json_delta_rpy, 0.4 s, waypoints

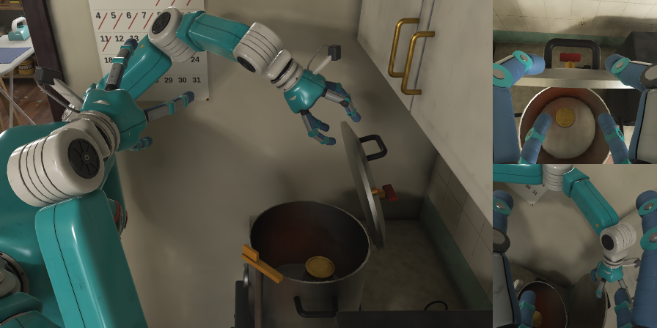R 273 -118 749, 18 98 -7, 98 -18 5, 126, tips 0 -73 123, 72 0 123, 0 72 123, -72 0 123. L 607 59 613, 74 -4 -67, 48 -66 57, 74, tips 0 44 123, 43 0 123, 0 -44 123, -43 0 123. Camera 423 -700 1007, 0 84 -54, 100 -1 0

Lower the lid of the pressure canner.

{"right": {"position": {"x": 0.2, "y": -0.3, "z": -0.4}}, "left": {"position": {"x": 9.3, "y": -0.1, "z": -13.0}, "grip": 0.51, "thumb": {"thumb_x": 0.0, "thumb_y": -5.0, "thumb_z": 0.0}, "index": {"index_x": -5.0, "index_y": 0.0, "index_z": 0.0}, "middle": {"middle_x": 0.0, "middle_y": 5.0, "middle_z": 0.0}, "ring": {"ring_x": 5.0, "ring_y": 0.0, "ring_z": 0.0}}}
